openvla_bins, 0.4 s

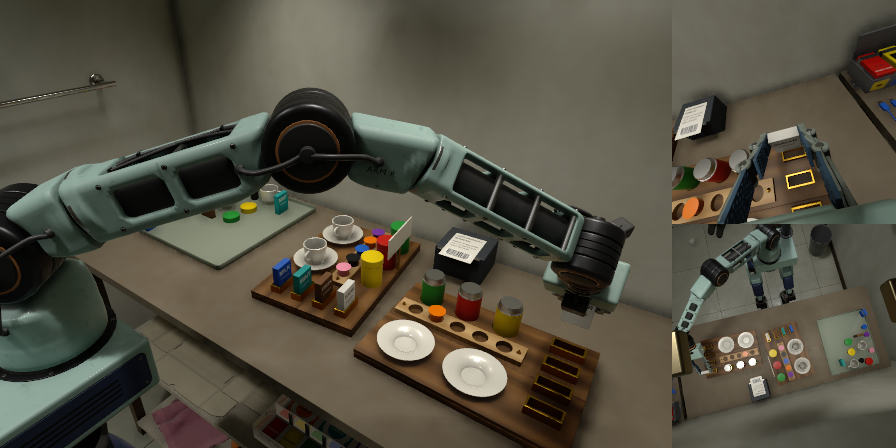R 419 126 764, 44 33 84, 80 28 -53, 47. Base. Camera 1424, -1 -87 -49

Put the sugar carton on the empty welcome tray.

130 140 133 127 127 128 83 128 128 128
